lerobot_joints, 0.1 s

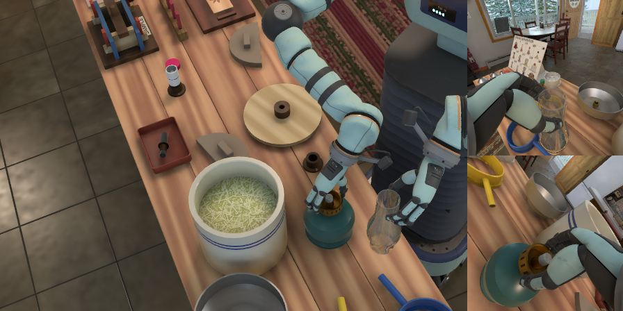R joints 87 30 -85 91 74 -95 129, 557 -6 121, 0 0 -100, 98 -21 0, 55, tips 20 6 105, 17 74 105, 2 71 105. L joints 53 24 -10 114 148 128 -142, 594 160 315, 41 -49 -77, -76 -65 1, 36, tips 13 -14 105, 17 -63 105, 3 -62 106. Torso joints 242. Base. Camera 1182 441 1367, -38 -45 -81, -66 75 -10
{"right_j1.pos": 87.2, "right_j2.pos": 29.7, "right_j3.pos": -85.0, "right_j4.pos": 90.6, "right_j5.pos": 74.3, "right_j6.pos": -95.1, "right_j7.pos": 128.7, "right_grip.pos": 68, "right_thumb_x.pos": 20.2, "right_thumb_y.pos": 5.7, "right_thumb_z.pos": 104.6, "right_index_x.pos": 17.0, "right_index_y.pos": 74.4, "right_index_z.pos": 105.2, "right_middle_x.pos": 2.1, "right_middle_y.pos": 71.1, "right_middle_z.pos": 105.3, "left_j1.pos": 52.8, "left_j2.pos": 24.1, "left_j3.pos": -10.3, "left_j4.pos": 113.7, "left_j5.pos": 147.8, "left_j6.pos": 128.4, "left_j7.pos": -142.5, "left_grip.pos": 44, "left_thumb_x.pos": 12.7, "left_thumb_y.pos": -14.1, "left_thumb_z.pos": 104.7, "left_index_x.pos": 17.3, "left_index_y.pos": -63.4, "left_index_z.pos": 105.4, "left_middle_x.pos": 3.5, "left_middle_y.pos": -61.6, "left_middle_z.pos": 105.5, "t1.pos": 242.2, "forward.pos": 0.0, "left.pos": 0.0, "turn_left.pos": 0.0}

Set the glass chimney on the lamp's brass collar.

{"right_j1.pos": 87.6, "right_j2.pos": 30.1, "right_j3.pos": -84.8, "right_j4.pos": 91.2, "right_j5.pos": 74.9, "right_j6.pos": -95.7, "right_j7.pos": 128.9, "right_grip.pos": 90, "right_thumb_x.pos": 16.2, "right_thumb_y.pos": -6.3, "right_thumb_z.pos": 103.6, "right_index_x.pos": 17.0, "right_index_y.pos": 84.4, "right_index_z.pos": 105.1, "right_middle_x.pos": 3.1, "right_middle_y.pos": 81.1, "right_middle_z.pos": 105.3, "left_j1.pos": 54.9, "left_j2.pos": 23.5, "left_j3.pos": -13.4, "left_j4.pos": 113.9, "left_j5.pos": 145.4, "left_j6.pos": 131.2, "left_j7.pos": -141.1, "left_grip.pos": 26, "left_thumb_x.pos": 13.5, "left_thumb_y.pos": -25.7, "left_thumb_z.pos": 102.5, "left_index_x.pos": 17.8, "left_index_y.pos": -55.5, "left_index_z.pos": 104.2, "left_middle_x.pos": 3.5, "left_middle_y.pos": -57.8, "left_middle_z.pos": 104.2, "t1.pos": 242.3, "forward.pos": -0.1, "left.pos": 0.0, "turn_left.pos": 0.0}
